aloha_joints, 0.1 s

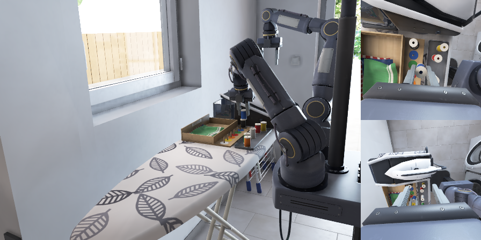R joints 6 -5 -3 74 -21 107 -106, 323 -395 1245, 0 0 -100, -100 -1 0, 60. L joints -37 49 23 77 -23 62 -26, 386 -202 1028, 0 -26 -97, -100 0 0, 27. Torso joints 511. Base. Camera -85 1187 1399, 49 -83 -26, -87 -50 -5
[-0.638, 0.858, 0.395, 1.350, -0.398, 1.084, -0.450, 0.25, 0.096, -0.081, -0.048, 1.286, -0.372, 1.863, -1.847, 0.54, 0.511, 0.000, 0.000, 0.000]

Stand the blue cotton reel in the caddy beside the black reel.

[-0.655, 0.947, 0.383, 1.236, -0.411, 1.102, -0.468, 0.22, 0.096, -0.081, -0.048, 1.286, -0.372, 1.863, -1.847, 0.54, 0.511, 0.000, 0.000, 0.000]
